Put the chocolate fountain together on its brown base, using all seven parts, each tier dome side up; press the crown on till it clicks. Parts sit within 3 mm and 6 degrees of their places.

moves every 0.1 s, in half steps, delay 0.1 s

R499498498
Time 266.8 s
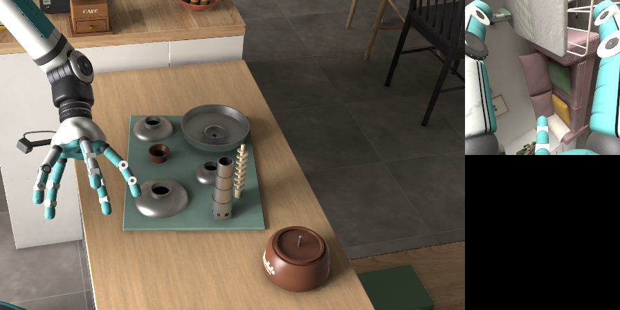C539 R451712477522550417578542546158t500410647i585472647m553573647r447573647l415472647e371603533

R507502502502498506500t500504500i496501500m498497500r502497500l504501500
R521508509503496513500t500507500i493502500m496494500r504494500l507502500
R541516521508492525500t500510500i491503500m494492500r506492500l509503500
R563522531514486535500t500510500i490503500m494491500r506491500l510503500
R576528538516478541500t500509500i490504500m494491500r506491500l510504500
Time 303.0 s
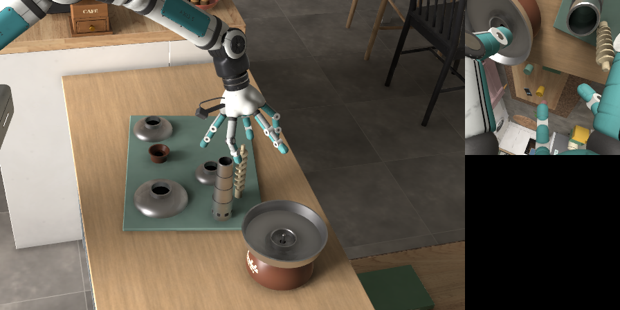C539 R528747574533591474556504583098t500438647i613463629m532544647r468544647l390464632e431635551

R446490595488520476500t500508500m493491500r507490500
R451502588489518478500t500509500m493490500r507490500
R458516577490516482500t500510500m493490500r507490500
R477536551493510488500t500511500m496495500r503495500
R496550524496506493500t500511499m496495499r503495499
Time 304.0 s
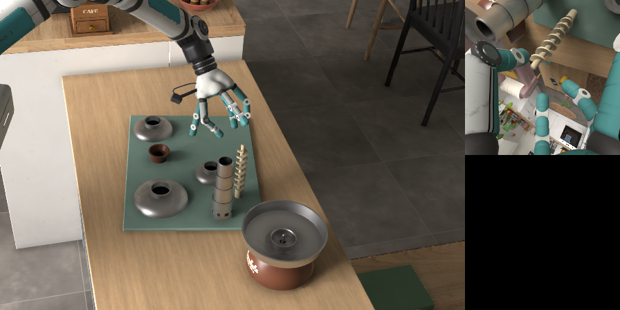C539 R518758598544578456571500571052t500463646i612464630m519526646r481526646l391464633e429650569

Ri501499499
Rt500503499i501500499m499498500r501498500l497499497
Rt500509496i498501502m495492497r505492497l500500499
R500496497t500501500i500500501m500499500r500499500l497499497
Rm502502501r498502501
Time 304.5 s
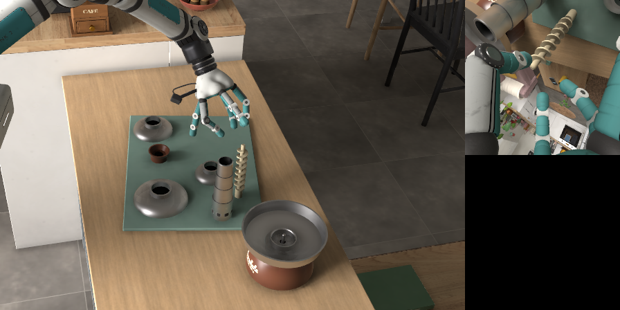C539 R518758598544578456571500571042t500470644i611464630m517523645r484523645l392465633e429650569

Rl494498494
R497498497m502503501l496499496
Rl497499497
hold
R502504493l498499498
R508518488
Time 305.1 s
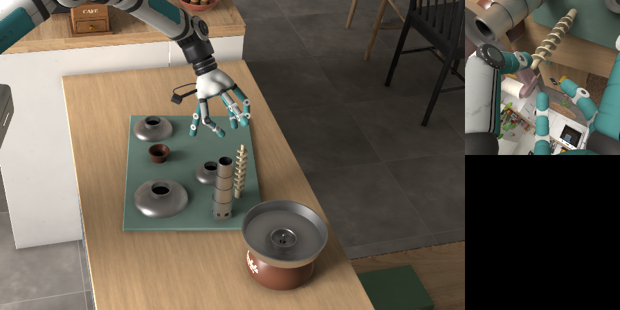C539 R519758597544578456571500571050t500467646i613463629m520526647r481526647l390464632e429650569

R513532481l496499496
R518544477
R519550476
R519552476l497499497
R519546479
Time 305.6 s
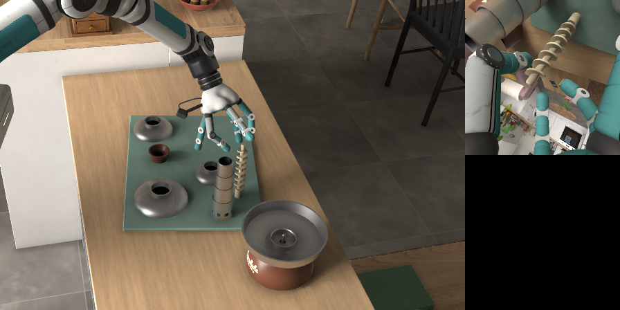C539 R523769592544578456571500571050t500467646i613463629m520526647r481526647l390464632e434658568

R516538482
R510524487
R502510493l496499496
hold
Rl497499497
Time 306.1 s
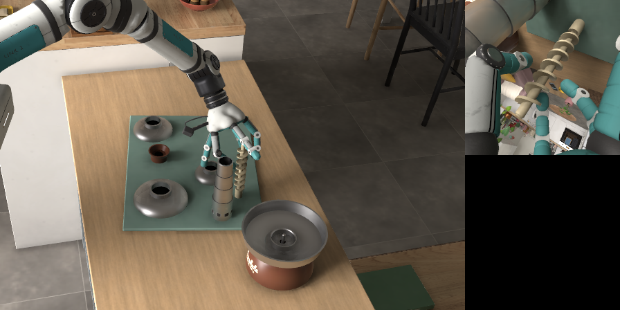C539 R527777589544578456571500571050t500467646i613463629m520526647r481526647l390464632e436663568

hold
Rt500503500m498497500r502497500
Rt500506500m495494500r504494500
Rt500509500m494492500r506492500
Rt500511501m493491500r507491500
Rm497496500r503496500
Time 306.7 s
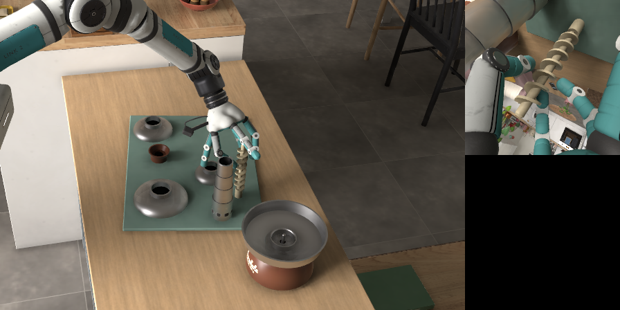C539 R527777589544578456571500571033t500476647i613463629m514520647r486520647l390464631e436663568

Rt500506497i498501502m496494497r504494497l499499499
Rt500514492i495502504m491488493r509488493l501500501
Rt500519487i494502505m488483489r512484489l504501504
R497488497t500520488i494502505m488483489r512484490l507503506
R497470497t500522487i494502505m488483489r512484489l507503506
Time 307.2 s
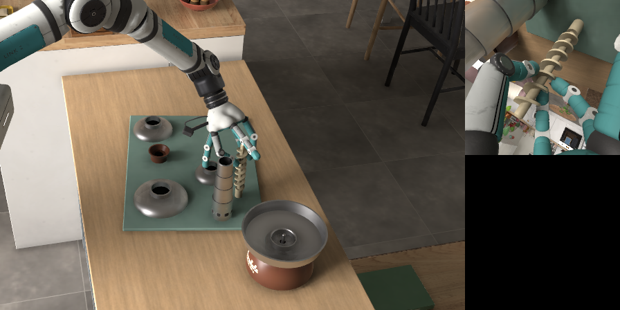C539 R526776589544578456571500571023t500480645i607465634m511516646r489515645l393465634e436662568

R499444496i494502505l506502505
R499420493i494502504m488482488l505502504
R504402483500496500500i494502504
R508398470500488500500t500521487i493502504
R516404450498484501500i493502504r511484489
